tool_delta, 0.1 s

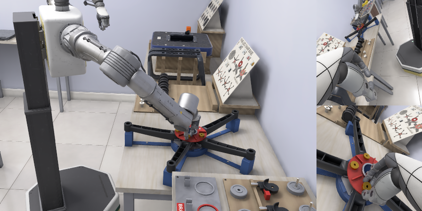R 158 744 1168, 0 100 0, 38 0 93, 16, tips 16 33 134, 27 65 136, 6 65 135, -11 47 60. L -360 528 2119, 0 100 0, -54 0 84, 4, tips 17 -36 122, 19 -66 124, 7 -47 80, -11 -43 71. Base. Camera 1620, 2 46 89, 100 -4 0

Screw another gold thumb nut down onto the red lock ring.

R500499501500500500485t499508498i498495498m500498499r500499500 L500500500500500500499t500500500i500500500m500500500r500500500 B500500500
